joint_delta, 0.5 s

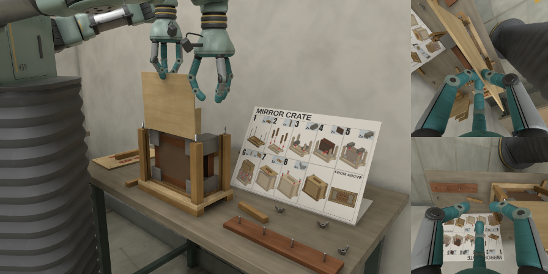R joints 101 17 -93 68 -119 115 84, 597 -93 1160, 0 0 -100, -34 94 0, 41, tips 0 -28 146, 25 14 146, -25 14 147. L joints 108 25 -91 103 -109 113 -90, 456 79 1198, -3 -1 -100, -65 -76 2, 1, tips 0 11 147, 6 -4 146, -6 -4 146. Torso joints 486. Base. Camera 603 -849 1261, -4 96 -26, 100 4 -1

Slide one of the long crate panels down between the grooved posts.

R500500500500500500500499t500500500i500500500m500500500 L491501499508495492509499t500489494i487508491m512508492 B500500500
